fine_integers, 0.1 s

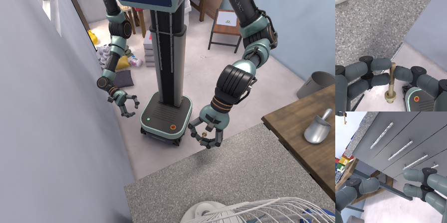R 383 3 781, 33 92 -22, 57 -38 -73, 30, tips 0 -24 129, 12 23 131, -12 23 131. L 501 359 940, 46 -15 -88, -20 -98 6, 2, tips 0 12 128, 12 -8 130, -12 -8 130. Camera 728 349 1455, -50 -23 -84, -36 93 -4
38284,306,78073,-18292,-3537,-7549,2964,0,-2378,12924,1152,2286,13073,-1151,2305,13062,50102,35934,93983,29288,-2804,7360,249,0,1159,12849,1152,-787,13030,-1151,-813,13026

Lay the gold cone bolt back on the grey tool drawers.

38300,293,78060,-18281,-3535,-7551,2977,0,-2371,12926,1152,2274,13100,-1152,2316,13054,50037,41370,93791,30263,-2865,5153,0,0,732,12623,1151,-387,12774,-1151,-281,12738
